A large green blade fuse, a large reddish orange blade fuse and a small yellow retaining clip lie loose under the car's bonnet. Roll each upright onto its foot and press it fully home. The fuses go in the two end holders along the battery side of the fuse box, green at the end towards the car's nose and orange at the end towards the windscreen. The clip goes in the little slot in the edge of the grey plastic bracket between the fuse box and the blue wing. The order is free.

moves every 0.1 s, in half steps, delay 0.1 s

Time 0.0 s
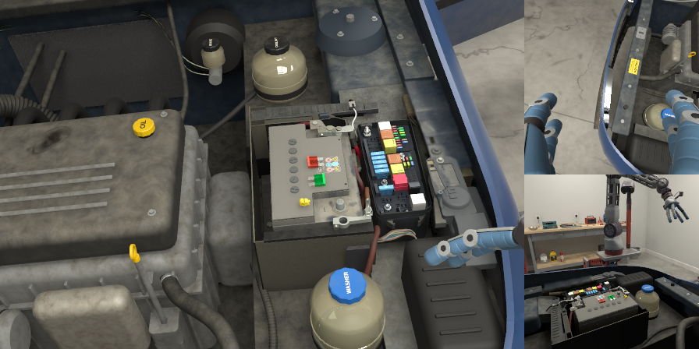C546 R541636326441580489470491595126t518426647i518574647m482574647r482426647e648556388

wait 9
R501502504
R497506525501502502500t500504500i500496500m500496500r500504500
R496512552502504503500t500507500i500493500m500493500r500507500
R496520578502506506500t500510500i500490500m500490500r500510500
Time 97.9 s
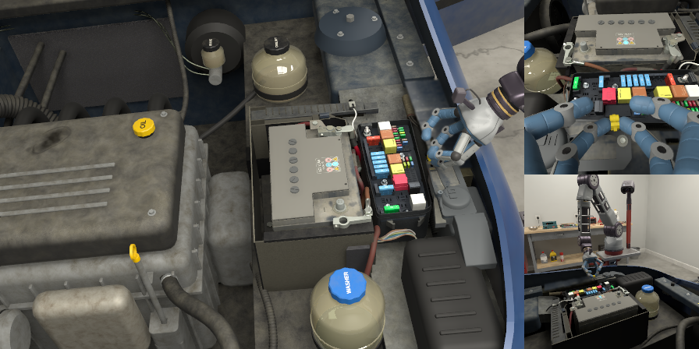C546 R561712461426567497496500600037t518473631i518527631m482515648r482492646e618578446

hold
hold
R500500500502500499500
R499500498499506493500
R496502495497510487500
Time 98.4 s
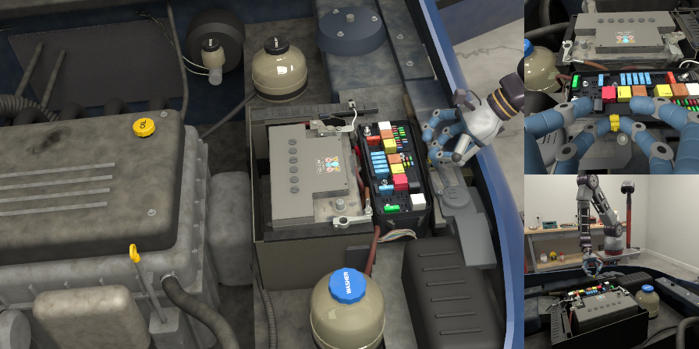C546 R562713461426567497496500600037t518473631i518527631m482515648r482492646e618578446

R498504497498508488500
R500506500
hold
R500502500
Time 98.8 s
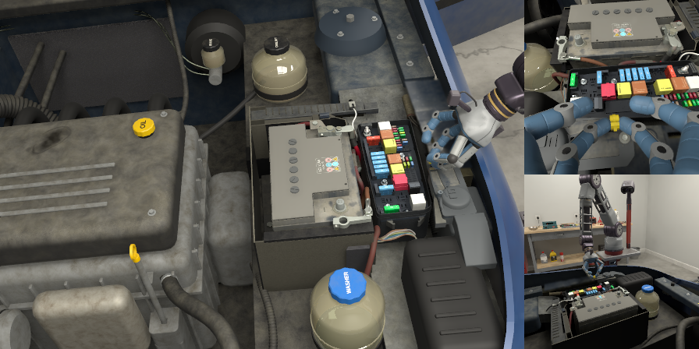C546 R561713460431572500501501600037t518473631i518527631m482515648r482492646e617577443

R500502500
hold
R500502500
R500502500
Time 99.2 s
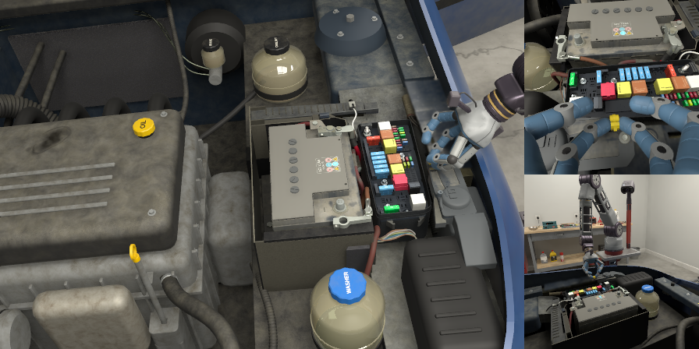C546 R561714460431572500501501600037t518473631i518527631m482515648r482492646e616577443

hold
R500502500
hold
R500502500
R500502500
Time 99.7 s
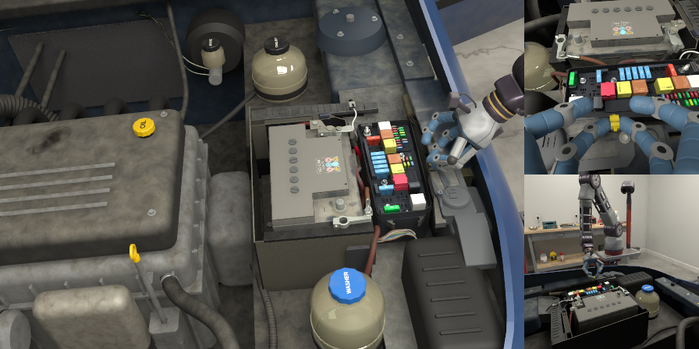C546 R561714460431572500501501600037t518473631i518527631m482515648r482492646e616577443

hold
R500502500
hold
R500502500
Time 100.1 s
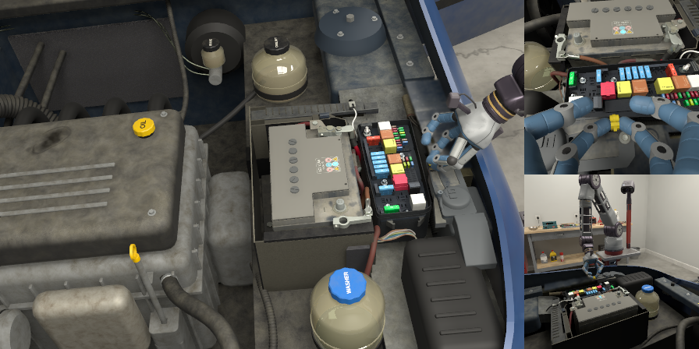C546 R561715460431572500501501600037t518473631i518527631m482515648r482492646e616578444

hold
R500502500
R500500500
hold
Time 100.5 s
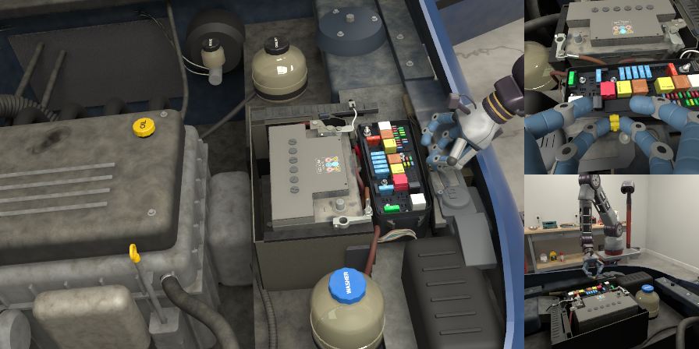C546 R561715460431572500501501600037t518473631i518527631m482515648r482492646e616578444

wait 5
R500500500501500502500
R500502503
hold
hold
